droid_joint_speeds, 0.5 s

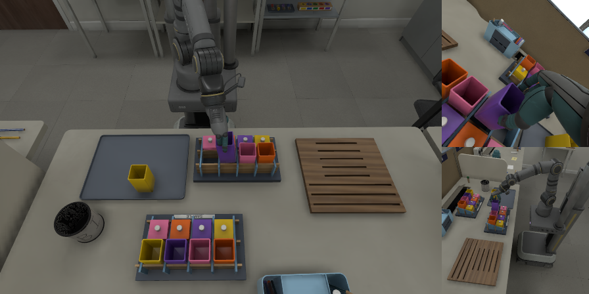R joints -27 -1 -11 114 -6 29 22, 482 134 157, 0 15 -99, 100 1 0, 29, tips 12 10 104, 12 67 105, 6 38 53. Torso joints 401. Base. Camera 856 127 694, -55 -1 -83, 0 100 -1

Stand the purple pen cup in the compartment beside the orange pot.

[-0.05, 0.06, 0.04, -0.01, -0.31, 0.00, 0.28, 0.83, 0.000, 0.000, 0.000, 0.000, 0.000, 0.000, 0.000, 0.000, 0.000, 0.000, 0.000, 0.000, 0.000]
